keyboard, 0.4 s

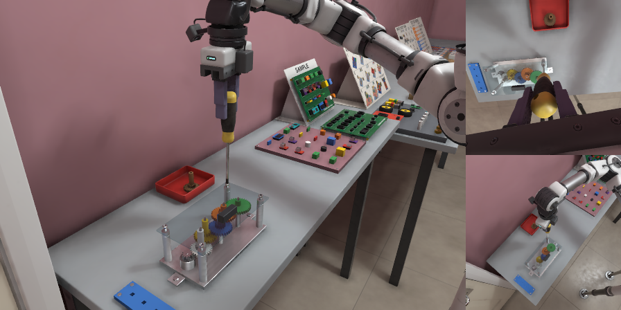R -10 224 652, -1 100 1, 46 -1 89, 33. Base. Camera 1275, 0 44 90, 100 -1 0

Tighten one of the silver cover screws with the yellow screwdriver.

> e50 x9
